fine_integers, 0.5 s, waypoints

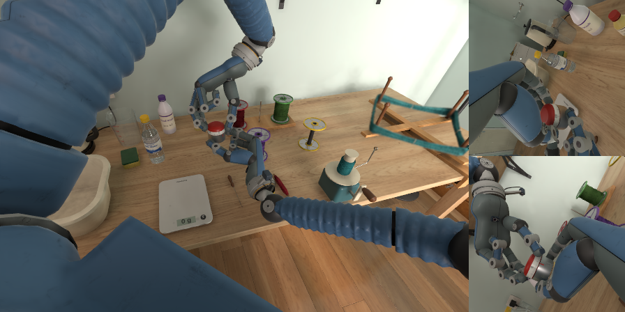R 600 402 170, -3 99 14, 100 3 0, 33, tips 27 34 198, 27 114 200, 11 72 101, -19 69 90. L 602 417 220, -47 -23 -85, 45 -89 0, 53, tips 26 -31 198, 41 -111 200, 12 -110 200, -19 -69 90. Head 30 42. Camera 94 46 644, 64 37 -68, 50 -87 0
59973,40243,16952,-10884,-11196,-12427,3342,2650,3355,19770,2727,11393,19989,1091,7181,10115,-1923,6887,8962,60204,41698,22017,28349,6692,-7948,5346,2574,-3092,19824,4116,-11085,19955,1152,-10972,19975,-1929,-6915,8957,5239,7328

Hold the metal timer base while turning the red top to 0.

60006,40219,16988,-10898,-11182,-12434,1862,2983,6246,19088,3130,8400,19261,1093,7183,10103,-1926,6890,8951,60130,41672,22114,28532,6116,-8019,3882,2974,-4397,19624,3997,-10342,19792,1149,-10481,19846,-1933,-6918,8948,5246,7324
